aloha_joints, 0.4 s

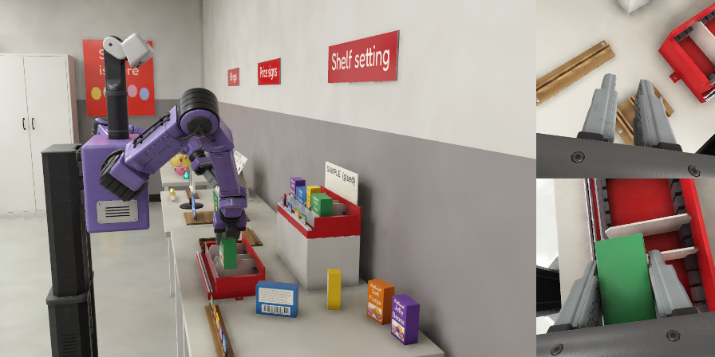R joints 140 34 21 133 8 -16 87, 361 -68 165, 0 64 -77, 100 0 0, 44. L joints 62 119 108 119 123 58 -79, 401 432 249, 49 -50 -71, -71 -70 0, 20. Torso joints 787. Base. Camera 132 -1560 628, 23 96 -18, 97 -24 0
[1.075, 2.083, 1.887, 2.081, 2.146, 1.015, -1.374, 0.22, 2.441, 0.587, 0.375, 2.327, 0.137, -0.285, 1.526, 0.46, 0.787, 0.000, 0.000, 0.000]

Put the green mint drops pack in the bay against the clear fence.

[1.076, 2.084, 1.886, 2.081, 2.146, 1.015, -1.375, 0.22, 2.295, 0.593, 0.399, 2.291, 0.096, -0.198, 1.446, 0.40, 0.787, 0.000, 0.000, 0.000]
